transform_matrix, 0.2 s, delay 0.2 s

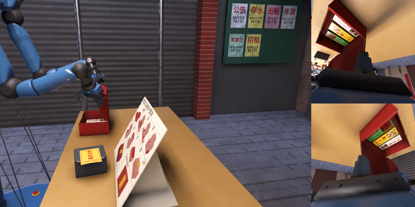R 574 -143 192, 35 42 -84, -79 61 -2, 2. L 576 159 192, 34 -42 -84, 80 60 2, 2. Base. Camera 638 -1332 502, 19 95 -26, 98 -19 1
right matrix: -0.506 -0.790 0.346 0.574 -0.670 0.613 0.418 -0.143 -0.542 -0.020 -0.840 0.192; gripper: 0.002
left matrix: -0.495 0.799 0.342 0.576 0.678 0.601 -0.424 0.159 -0.544 0.022 -0.839 0.192; gripper: 0.002
base: 0.000 0.000 0.000

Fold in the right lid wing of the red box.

right matrix: -0.711 -0.304 0.634 0.543 -0.261 0.952 0.163 -0.119 -0.652 -0.050 -0.756 0.183; gripper: 0.000
left matrix: -0.707 0.319 0.631 0.544 0.273 0.946 -0.173 0.136 -0.652 0.050 -0.757 0.182; gripper: 0.000
